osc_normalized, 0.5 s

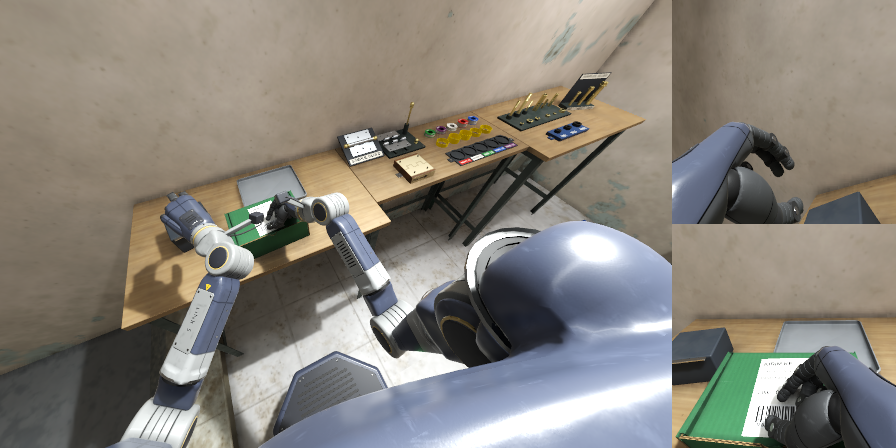R 550 -31 100, 12 67 -73, 99 -13 5, 8, tips 17 30 124, 16 63 125, 6 44 74, -10 40 66, -21 39 60. L 596 143 189, 73 28 -62, -55 -29 -78, 30, tips 15 -25 124, 24 -69 125, 7 -70 125, -10 -40 66, -21 -39 60. Base. Camera 99 -32 625, 55 -26 -80, -43 -90 0

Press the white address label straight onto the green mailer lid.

[0.005, 0.001, 0.142, 0.000, 0.000, 0.000, 0.81, 0.005, -0.043, 0.000, 0.003, 0.035, 0.001, -0.004, 0.001, -0.007, 0.001, -0.003, -0.008, -0.003, 0.001, -0.008, 0.002, 0.001, -0.002, 0.000, 0.000, 0.000, 0.36, 0.000, 0.000, 0.000, 0.000, 0.000, 0.000, 0.000, 0.000, 0.000, 0.000, 0.000, 0.000, 0.000, 0.000, 0.000, 0.000, 0.000, 0.000]
